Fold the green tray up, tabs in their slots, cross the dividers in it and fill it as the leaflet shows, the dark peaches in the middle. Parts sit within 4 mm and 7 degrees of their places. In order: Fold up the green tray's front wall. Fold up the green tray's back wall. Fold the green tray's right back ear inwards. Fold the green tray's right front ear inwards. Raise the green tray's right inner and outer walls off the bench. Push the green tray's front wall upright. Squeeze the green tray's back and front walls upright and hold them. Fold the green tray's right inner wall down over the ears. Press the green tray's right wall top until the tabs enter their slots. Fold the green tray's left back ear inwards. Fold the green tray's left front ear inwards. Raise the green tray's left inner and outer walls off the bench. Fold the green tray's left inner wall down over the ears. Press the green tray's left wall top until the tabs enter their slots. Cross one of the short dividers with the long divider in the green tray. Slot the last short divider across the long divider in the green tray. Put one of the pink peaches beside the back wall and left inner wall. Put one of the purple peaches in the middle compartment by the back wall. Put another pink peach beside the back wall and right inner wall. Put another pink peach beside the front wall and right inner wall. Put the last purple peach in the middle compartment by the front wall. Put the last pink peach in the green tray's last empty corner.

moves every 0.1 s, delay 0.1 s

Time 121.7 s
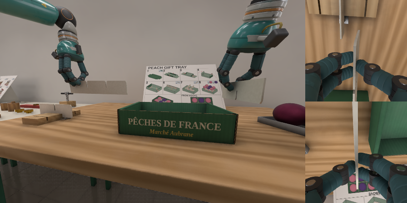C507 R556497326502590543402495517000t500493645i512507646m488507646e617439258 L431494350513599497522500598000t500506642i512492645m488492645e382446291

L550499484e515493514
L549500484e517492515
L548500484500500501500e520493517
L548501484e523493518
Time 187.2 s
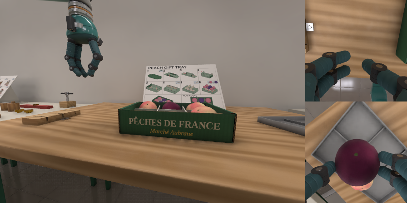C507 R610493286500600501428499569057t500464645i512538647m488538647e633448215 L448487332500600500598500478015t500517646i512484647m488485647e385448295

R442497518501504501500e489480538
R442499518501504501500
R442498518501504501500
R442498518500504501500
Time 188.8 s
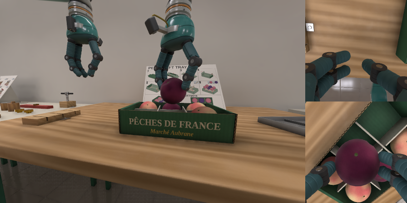C507 R511497317498600504443496582057t500464645i512538647m488538647e579427281 L448487332500600500598500478015t500517646i512484647m488485647e385448295

hold
R500500500
R500506499
R500512499
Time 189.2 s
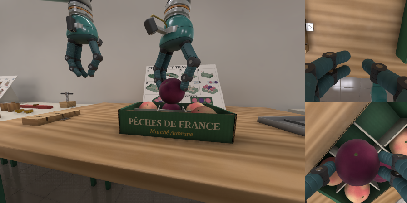C507 R511498317497600504443495582057t500464645i512538647m488538647e580428281 L448487332500600500598500478015t500517646i512484647m488485647e385448295

R500517499
R500520499
R500522499
R501522499
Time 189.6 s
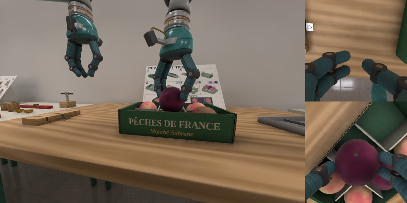C507 R511505317497600504443495582057t500464645i512538647m488538647e580431283 L447487332500600500598500478015t500517646i512484647m488485647e385448295

R500517500e498504503
R500512500t500507499i500494499m500494499
R500505500t500502500i500498500m500498500
Rt500499500i500501500m500501500
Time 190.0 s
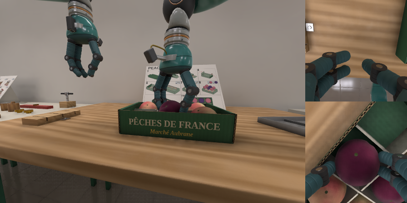C507 R511513317497600504443495582057t500464645i512538647m488538647e579433284 L447487332500600500598500478015t500517646i512484647m488485647e385448295

R500499500t500498500i500502500m500502500
Rt500497500
Ri500501500m500501500
hold
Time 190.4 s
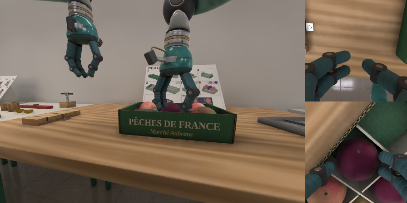C507 R511513317497600504443495582061t500461646i512539647m488539647e579434284 L447487332500600500598500478015t500517646i512484647m488485647e385448295

hold
R500493500
R500485501500501500500t500494500i500504500m500504500
R504474501t500489500i500509500m500509500
R512467500500502500500t500491500
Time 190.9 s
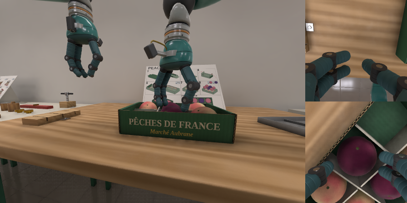C507 R511508317497600504444495583065t500458646i512540647m488540647e579432284 L447487332500600500598500478015t500517646i512484647m488485647e385448295

R530474497500507500500e524487482
R547487494499511500500e536492477
R555495493499513500500e542498474
R557497493499513499500e542502472
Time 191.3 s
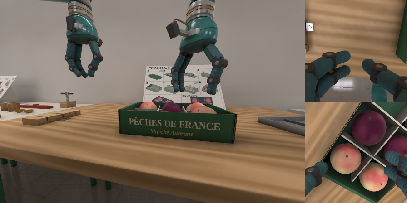C507 R526499315497600504454495589079t500451646i512547647m488548647e590428276 L447487332500600500598500478015t500517646i512484647m488485647e385448295

R558497493499513499500e540503470
R558496493498513500500e537504468
R558496493498513500500
R558497493499513499500
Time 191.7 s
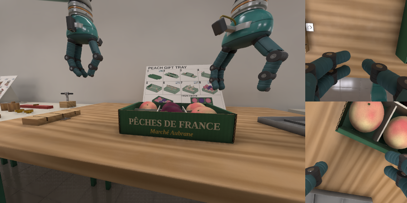C507 R552497312498600503473497596080t500451646i512548647m488548647e608429262 L448487332500600500598500478015t500517646i512484647m488485647e385448295

R557497493499513499500
R557497493499513499500e524510468
R558499493499513499500e520509469
R557500494499513499500e518511471
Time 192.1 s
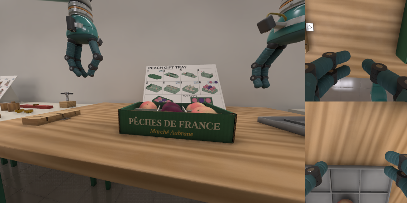C507 R578496309499600502493498600080t500451646i512548647m488548647e621434247 L447487332500600500598500478015t500517646i512484647m488485647e385448295

R557503494499512499500e515512474
R557506493499509500500e513512475
R557508493499508500500
R557510494499508499500
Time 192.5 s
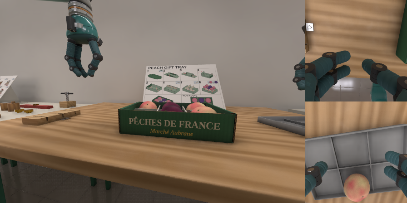C507 R604497306499600501510499600080t500451646i512548647m488548647e628439235 L447487332500600500598500478015t500517646i512484647m488485647e385448295

R557512494500508499500
R553511494500507499500
R532507496
R510502499
